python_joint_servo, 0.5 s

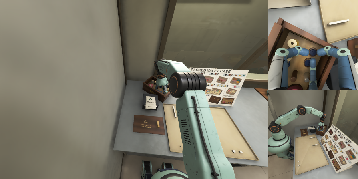R joints -7 53 56 -15 84 -127, 564 9 64, -30 -28 -91, -74 67 4, 24, tips 0 -21 132, 17 9 132, -17 9 132. Torso joints 268. Base. Camera 51 217 665, 66 6 -75, 9 -100 0
arm.servo_j([-0.119, 0.917, 0.970, -0.260, 1.465, -2.221])
arm.gripper.move(0.024)
arm.move_thumb(0.000, -0.021, 0.132)
arm.move_index(0.017, 0.009, 0.132)
arm.move_middle(-0.017, 0.009, 0.132)
torso.move(0.268)
base.move(0.000, 0.000, 0.000)

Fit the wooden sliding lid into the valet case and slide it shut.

arm.servo_j([-0.122, 0.867, 0.857, -0.257, 1.622, -2.260])
arm.gripper.move(0.025)
arm.move_thumb(0.000, -0.020, 0.133)
arm.move_index(0.017, 0.010, 0.132)
arm.move_middle(-0.017, 0.010, 0.133)
